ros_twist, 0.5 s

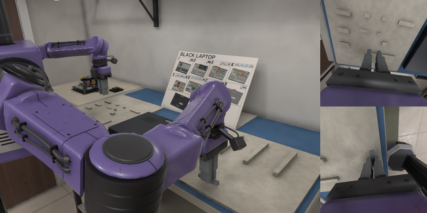R 453 -317 46, 1 0 -100, -96 -26 -1, 11. L 391 376 115, 0 1 -100, 26 -97 -1, 16. Base. Camera 94 -742 445, 44 83 -35, 87 -48 -4

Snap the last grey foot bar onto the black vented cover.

right_twist: {linear: {x: 0.063, y: 0.214, z: 0.059}, angular: {x: 0.00, y: 0.00, z: 0.00}}
right_gripper: {position: 0.000}
left_twist: {linear: {x: 0.000, y: 0.000, z: 0.000}, angular: {x: 0.00, y: 0.00, z: 0.00}}
left_gripper: {position: 0.016}
cmd_vel: {linear: {x: 0.000, y: 0.000}, angular: {z: 0.000}}
